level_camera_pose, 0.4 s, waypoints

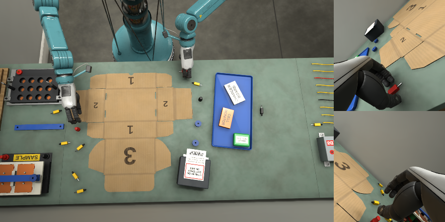R -351 906 208, 5 87 -50, 9 -50 -86, 30, tips 15 24 125, 21 69 125, 4 69 125. L 81 991 444, 0 100 -3, -18 3 98, 30, tips 15 -24 125, 21 -69 125, 4 -69 125. Base. Camera 1007, 0 97 24, 100 0 0
R412726302505587450509450414030t500500500i500500500m500500500 L520748361500600497482503598030t500500500i500500500m500500500 B500500500

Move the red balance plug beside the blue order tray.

R412727302505587450509450414030m500499500 L520749361500600497482503598028t501497500i500502500m500502500
